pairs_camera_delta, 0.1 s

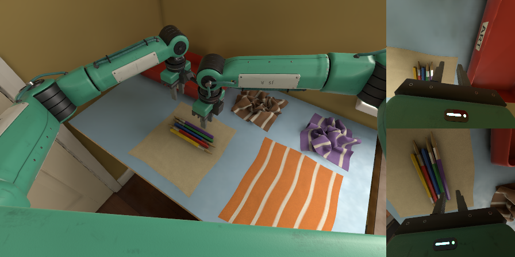R 47 -24 651, 0 58 81, 60 -65 46, 26. L -59 -135 720, -1 58 81, 58 -66 48, 33. Base. Head 4 54. Camera 575, 0 -58 -81

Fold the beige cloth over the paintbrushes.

R: position x=+31 y=-3 z=+8 rotation rx=-0.1 ry=+0.3 rz=+0.4 grip=+4 | L: position x=+26 y=+21 z=+5 rotation rx=+0.0 ry=+0.0 rz=+0.1 | base forward=+0 left=+0 turn_left=+0.0
